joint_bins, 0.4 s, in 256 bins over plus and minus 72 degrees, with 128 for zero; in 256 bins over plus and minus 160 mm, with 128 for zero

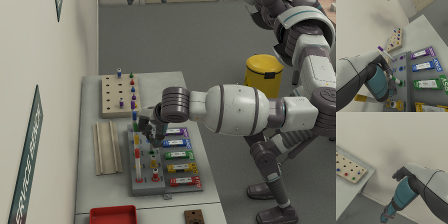R joints 143 52 -74 121 80 -96 66, 659 -160 283, 0 0 -100, 100 0 0, 119, tips 21 -14 152, 30 130 154, 6 130 155. L joints 130 82 -90 89 123 -67 -64, 708 547 80, 16 -1 -99, -45 89 -8, 2, tips 25 -40 133, 27 -70 136, 9 -55 84. Torso joints 288. Camera 792 1739 1014, -10 -82 -57, -99 11 1

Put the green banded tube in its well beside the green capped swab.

128 128 128 128 128 128 128 255 128 128 128 128 128 128 128 128 128 125 128 128 127 132 131 125 1 128 128 128 128 128 128 128 128 128 128
